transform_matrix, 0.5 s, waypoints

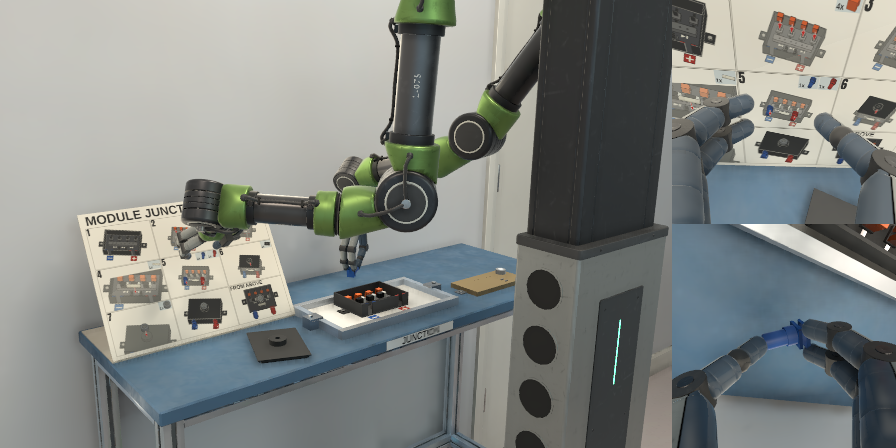R 590 -59 917, -9 19 -98, -44 87 21, 29, tips 0 -23 144, 12 23 146, -12 23 146. L 502 402 1059, 82 -3 -58, -3 -100 0, 50, tips 0 34 146, 12 -33 146, -12 -33 147. Base. Camera -725 977 1434, 78 -58 -24, -60 -80 0
right matrix: -0.893 -0.439 -0.095 0.590 -0.449 0.873 0.190 -0.059 -0.001 0.212 -0.977 0.917; gripper: 0.029; thumb: 0.000 -0.023 0.144; index: 0.012 0.023 0.146; middle: -0.012 0.023 0.146
left matrix: 0.578 -0.030 0.816 0.502 -0.015 -1.000 -0.026 0.402 0.816 0.003 -0.578 1.059; gripper: 0.050; thumb: 0.000 0.034 0.146; index: 0.012 -0.033 0.146; middle: -0.012 -0.033 0.147
base: 0.000 0.000 0.000

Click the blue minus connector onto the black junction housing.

right matrix: -0.955 0.284 0.081 0.506 0.295 0.923 0.248 -0.018 -0.004 0.260 -0.965 0.943; gripper: 0.014; thumb: 0.000 -0.012 0.141; index: 0.012 0.012 0.143; middle: -0.012 0.013 0.143
left matrix: 0.577 -0.034 0.816 0.501 -0.021 -0.999 -0.027 0.402 0.816 -0.002 -0.578 1.060; thumb: 0.000 0.035 0.146; index: 0.012 -0.032 0.147; middle: -0.012 -0.032 0.147
